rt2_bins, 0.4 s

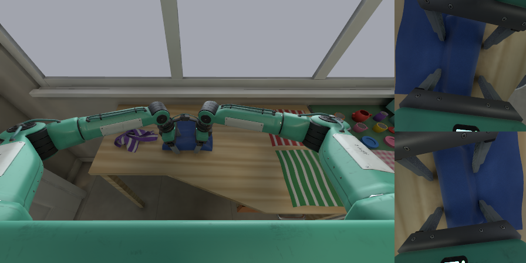R 560 5 758, 0 25 -97, 100 1 0, 93. L 556 93 759, -1 -26 -97, -100 -1 1, 92. Base. Head 0 52. Camera 131 0 1396, 61 0 -79, 0 -100 0

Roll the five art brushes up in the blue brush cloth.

0 124 128 129 128 128 128 54 125 128 128 128 128 128 55 128 128 128 128 128
